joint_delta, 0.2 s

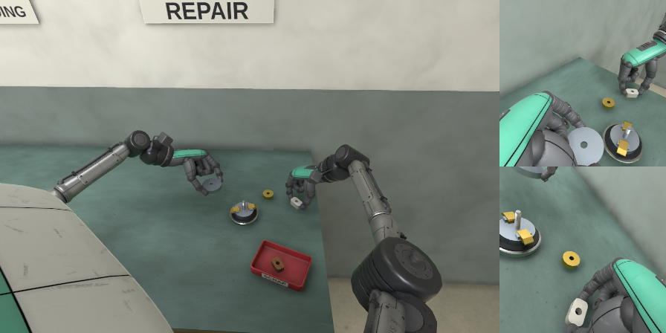R joints 76 31 -65 39 102 -63 -45, 662 -235 17, -14 15 -98, 72 70 1, 18, tips 15 22 124, 15 68 125, 6 43 74, -10 40 66, -21 39 60. L joints 76 19 -66 50 106 -55 -5, 641 -5 87, -33 -54 -78, -85 52 0, 29, tips 15 -16 124, 15 -75 125, 6 -45 62, -10 -43 56, -22 -42 51. Torso joints 240. Base. Camera 41 -168 687, 75 8 -66, 8 -100 -2

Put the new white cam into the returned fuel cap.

R500501500501500500500483t501516496i502486496m500500497r500500497l500500497 L500500500501500500500485t501483498i503517496m500500500r500500500l500500500 B500500500
